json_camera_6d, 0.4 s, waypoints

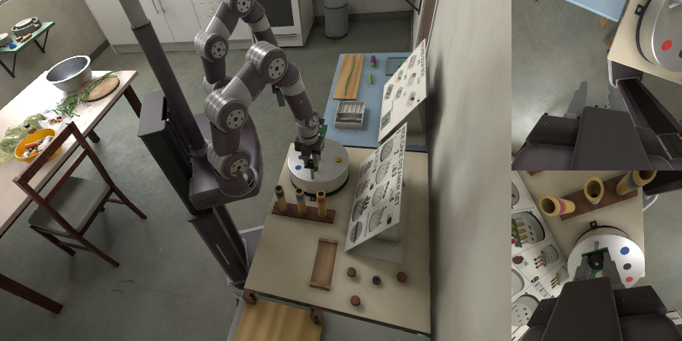R 209 -32 1211, 20 64 74, -90 -19 41, 27. L 119 -312 1433, 20 64 74, -17 77 -62, 36. Base. Camera 1116, -21 -64 -74
{"right": {"position": [0.209, -0.032, 1.211], "rotation": [-0.398, 0.742, -0.540, -0.895, -0.185, 0.405], "gripper": 0.027}, "left": {"position": [0.119, -0.312, 1.433], "rotation": [0.964, -0.003, -0.264, -0.168, 0.766, -0.621], "gripper": 0.036}, "base": [0.000, 0.000, 0.000]}

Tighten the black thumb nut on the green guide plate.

{"right": {"position": [0.209, -0.032, 1.211], "rotation": [-0.577, 0.688, -0.440, -0.792, -0.339, 0.508], "gripper": 0.000}, "left": {"position": [0.119, -0.312, 1.433], "rotation": [0.965, -0.002, -0.264, -0.168, 0.767, -0.620], "gripper": 0.036}, "base": [0.000, 0.000, 0.000]}
